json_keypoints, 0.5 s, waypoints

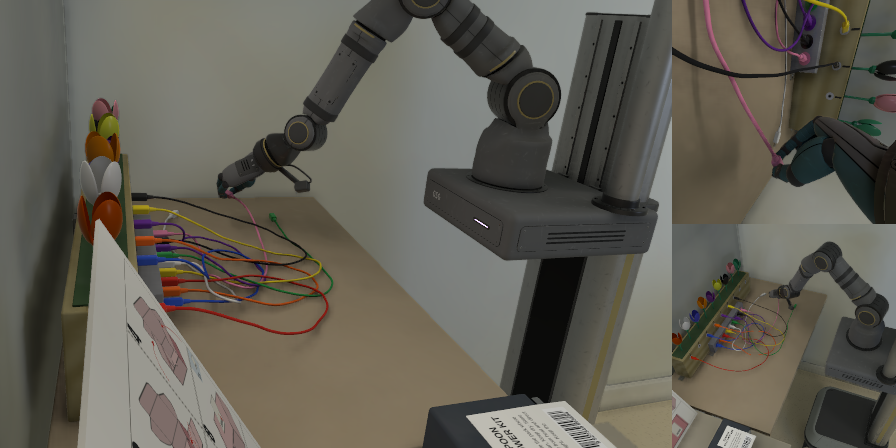R 538 -223 61, 8 -72 -69, 98 19 -8, 0, tips 7 30 104, 13 48 105, 5 38 53. Base. Camera 740 908 413, -34 -88 -33, -94 33 10
{"arm": {"points": [529.1, -136.5, 143.4, 528.6, -224.8, 61.5, 548.4, -221.1, 59.8], "thumb": [6.9, 30.2, 103.9], "index": [13.5, 48.3, 104.9], "middle": [5.4, 37.7, 52.9]}, "base": [0.0, 0.0, 0.000]}

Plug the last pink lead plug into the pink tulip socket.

{"arm": {"points": [544.8, -108.4, 180.5, 581.3, -201.6, 113.5, 595.2, -189.0, 106.5], "thumb": [8.6, 40.0, 101.2], "index": [14.8, 38.8, 102.4], "middle": [5.3, 37.7, 52.8]}}
